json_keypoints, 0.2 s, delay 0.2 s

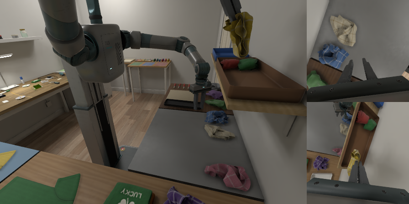R 695 -221 1372, 49 10 -87, 85 17 50, 3. L 620 121 883, 0 0 -100, -82 -57 -1, 37. Camera 591 -769 1377, -27 85 -46, 96 28 -5
{"right": {"points": [636.2, -233.0, 1475.9, 685.3, -223.3, 1366.3, 704.9, -219.5, 1377.8]}, "left": {"points": [619.6, 120.3, 1002.8, 596.7, 104.5, 882.7, 643.5, 136.9, 883.0]}}

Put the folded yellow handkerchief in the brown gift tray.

{"right": {"points": [662.6, -230.3, 1469.7, 711.3, -220.7, 1359.9, 729.8, -217.0, 1370.5]}, "left": {"points": [619.6, 120.0, 1002.8, 596.7, 104.2, 882.7, 643.5, 136.6, 883.0]}}
